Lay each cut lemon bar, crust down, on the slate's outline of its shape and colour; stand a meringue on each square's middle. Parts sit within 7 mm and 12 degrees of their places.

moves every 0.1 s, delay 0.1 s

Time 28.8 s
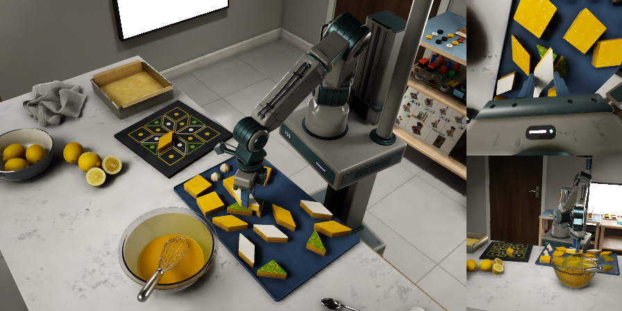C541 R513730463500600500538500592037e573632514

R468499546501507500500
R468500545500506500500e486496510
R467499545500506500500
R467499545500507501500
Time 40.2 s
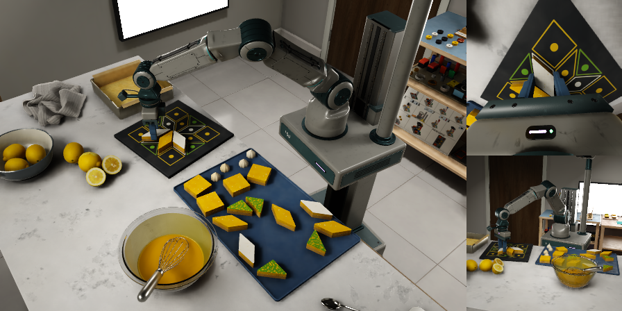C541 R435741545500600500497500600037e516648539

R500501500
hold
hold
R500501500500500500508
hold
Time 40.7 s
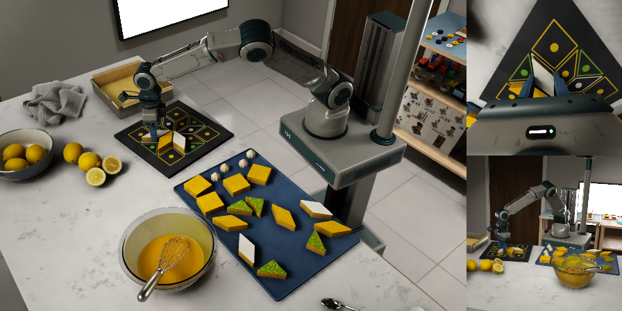C541 R435742545500600500498500600037e516649539

hold
hold
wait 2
R500490500
R501481499
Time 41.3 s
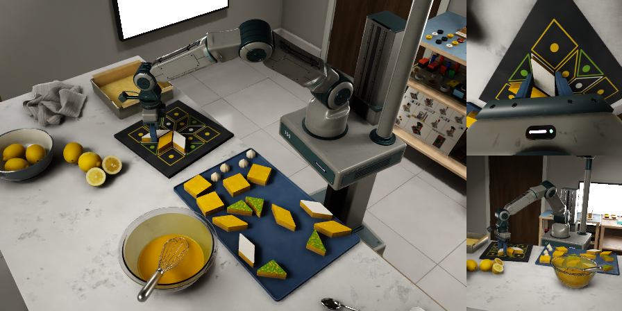C541 R435742545500600500498500600045e516649539

R505479494501501500500
R510485486501503500500
R518490473500506500500
R525493463500508500506e524487480
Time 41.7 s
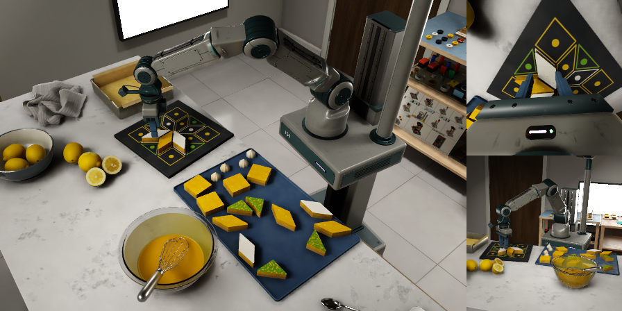C541 R437735543500600500499500600045e519645538

R530495456500508500500e527488477
R532497454500509500500e528489478
R532498454500509500500e528491480
R532499454500509500500e527492481
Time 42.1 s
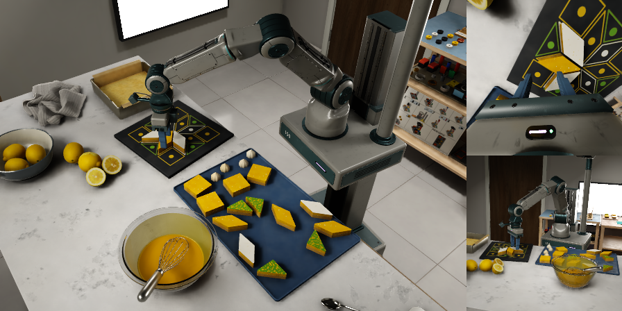C541 R449733526500600500511500599051e530640530

R532500453499509500500e526494481
R532500453499510500500
R532499454500510500500
R533499453500509499500
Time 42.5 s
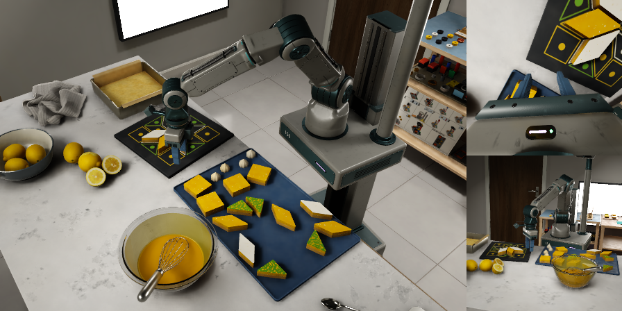C541 R462733507499600500525500597051e541638522

R533500454500509499500
R532500454500509500500
R532501453500509500500
R532502453499509500500
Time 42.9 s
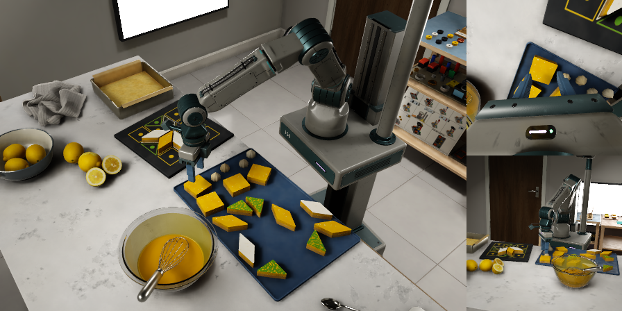C541 R476733488500600500537500593051e551637515

R532505453499509500500
R532507454500509500500e520511479
R531509455500509500500e519513478
R529508458500508500500e517513481
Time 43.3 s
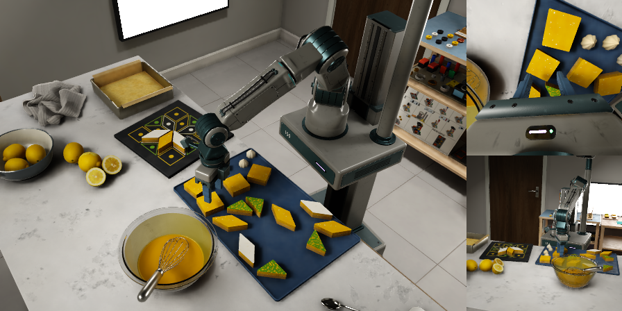C541 R490734468500600500549500587051e560640508

R522506469499506500500e512510487
R514504480499504500500e507506492
R506501491
R502500497
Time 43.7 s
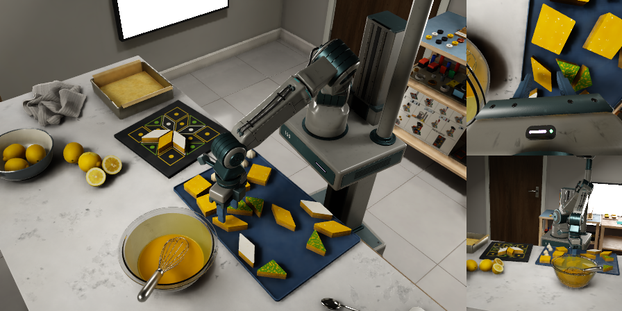C541 R499737455500600500557500582051e566644502

hold
hold
R498510500
R497519500
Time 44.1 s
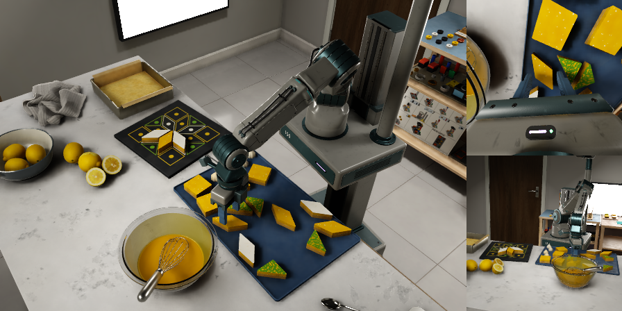C541 R500737454500600500558500582051e566644502

R498520500
R499512500
R500505500
hold
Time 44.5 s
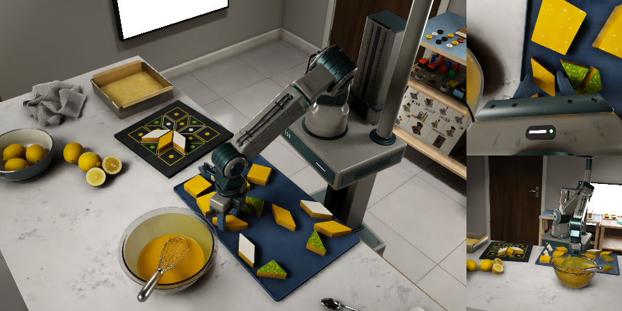C541 R499744454500600500558500582051e564647500

R500500500
R500499501500500500484
hold
R500500500
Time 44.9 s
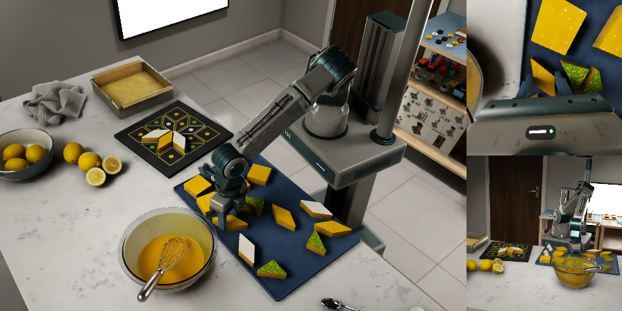C541 R499744454500600500558500582040e564647499

hold
hold
hold
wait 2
R500487500
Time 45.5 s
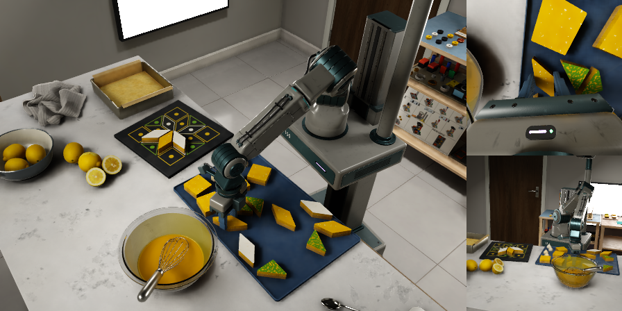C541 R499744454500600500558500582037e564647499

R499474501
R496470507
R492477515
R484485527500501500500
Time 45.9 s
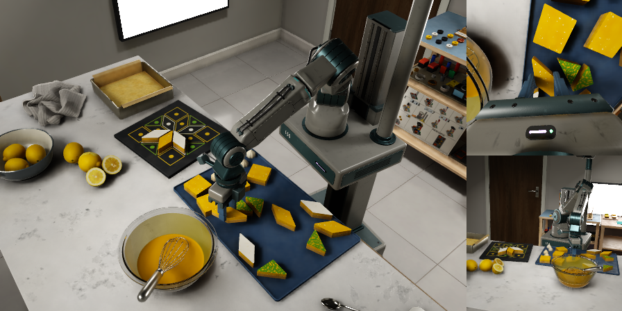C541 R498735456500600500558500582037e565644502

R477489538500502500500
R472493546500502499500e488491514
R471495548501502499500e486493513
R472497547501502500500
